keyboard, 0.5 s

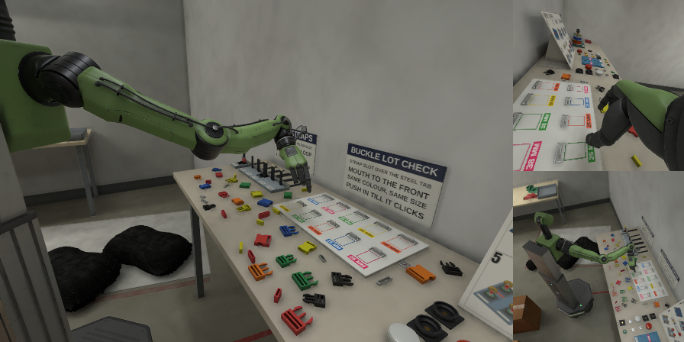R 165 303 762, 32 94 -7, 6 -9 -99, 36, tips 15 12 125, 15 82 125, 6 43 74, -10 40 66. Base. Camera 439, 0 32 95, 100 -1 0

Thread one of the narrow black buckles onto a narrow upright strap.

> d1 s2 B -91 11 -14.4
